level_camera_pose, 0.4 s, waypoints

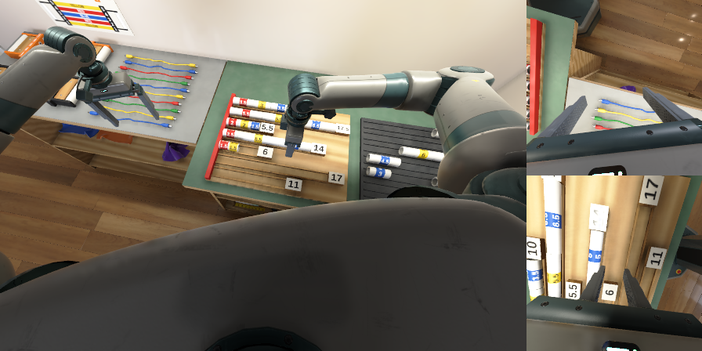R 97 638 367, 0 100 0, -18 0 -98, 42. L -445 585 453, 0 100 0, -98 0 -21, 128. Base. Head -12 68. Camera 1532, 0 93 38, 100 0 0
R524659342500600500482500402042 L389646363500600500402500479128 B500500500 E500500

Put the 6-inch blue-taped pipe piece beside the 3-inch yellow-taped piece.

R564659334500600500482500402042 E501500
